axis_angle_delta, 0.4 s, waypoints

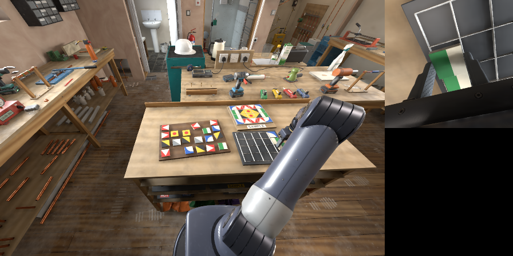R 474 -373 51, 1 0 -100, -3 100 0, 47. Base. Camera 21 151 674, 69 -1 -72, -1 -100 0

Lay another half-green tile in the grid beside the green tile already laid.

position: 0.0 0.0 -1.4; rotation: 0.09 -1.00 0.00 0.4; gripper: 4.1
base: 0.0 0.0 0.0
